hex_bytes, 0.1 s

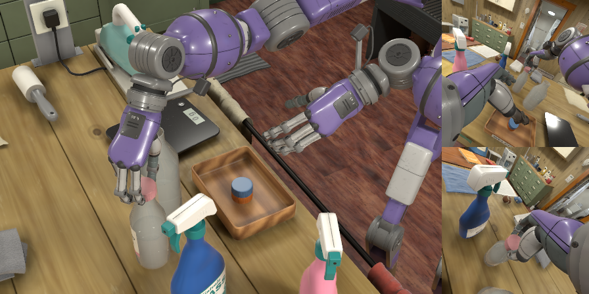R -143 729 711, 0 100 0, -43 0 -90, 35, tips 15 22 124, 24 72 125, 6 72 125, -10 43 56. L 95 685 830, -74 57 35, 43 0 90, 87, tips 15 4 125, 21 -98 125, 4 -98 125, -12 -99 122. Camera 917, -1 67 74, 100 2 0

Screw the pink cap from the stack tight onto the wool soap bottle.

80280680E800800800C8E800800800800800800800800800800800800800800800800800800160800800800800800800800800800800800800
